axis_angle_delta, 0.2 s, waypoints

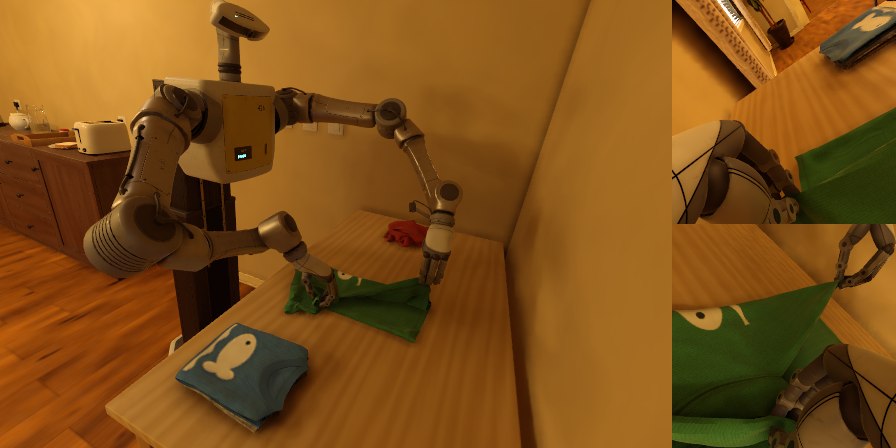R 453 -129 781, -2 0 -100, 93 37 -2, 7, tips 18 45 130, 24 65 133, 7 70 134, -11 69 132. L 717 -3 869, 0 -2 -100, -17 99 -2, 0, tips 19 -50 131, 25 -64 136, 7 -59 134, -11 -56 131. Base. Camera 777 -768 1313, -37 84 -39, 90 43 8

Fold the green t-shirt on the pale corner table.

right position: 0.3 0.1 0.0; gripper: 0.0; thumb: 0.1 1.8 -0.8; index: -0.2 -0.9 -0.3; middle: 0.0 -0.5 -0.2; ring: 0.0 -0.1 0.0
left position: 0.0 0.0 0.0; rotation: 0.27 0.10 0.96 0.7; thumb: 0.2 -2.0 -1.0; index: -0.3 1.9 -0.7; middle: -0.1 0.7 -0.4; ring: 0.0 0.0 0.0
base: 0.0 0.0 0.0
